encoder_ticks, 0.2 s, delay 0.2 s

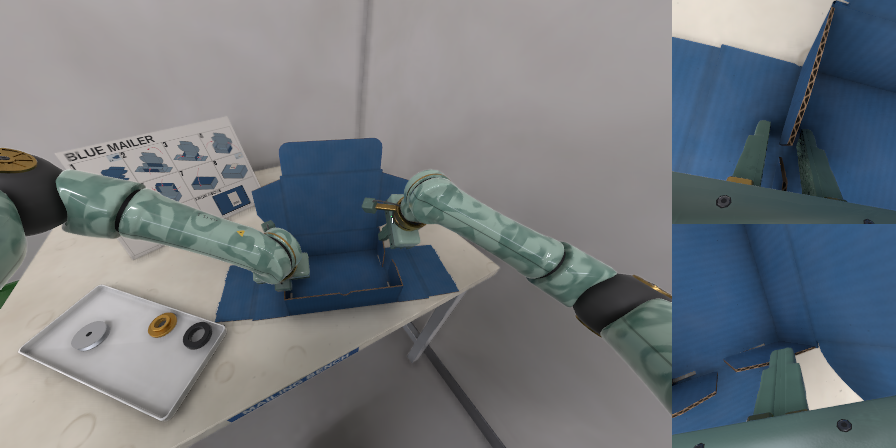R joints 69 33 -60 103 82 -100 -7, 580 -122 91, 43 19 -88, 89 7 45, 0. L joints 108 24 -124 112 79 -78 132, 507 120 21, 43 8 -90, 16 -99 -1, 27. Torso joints 274. Base. Head 0 42. Camera 174 0 496, 74 0 -67, 0 -100 0
2838,2425,1365,3221,2977,912,1967,0,3281,2323,638,3327,2942,1164,3547,27,274,0,0,2048,2047,2526

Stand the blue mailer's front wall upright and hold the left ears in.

2834,2421,1363,3209,2968,918,1958,0,3278,2321,634,3330,2927,1158,3561,0,273,0,0,2048,2047,2526
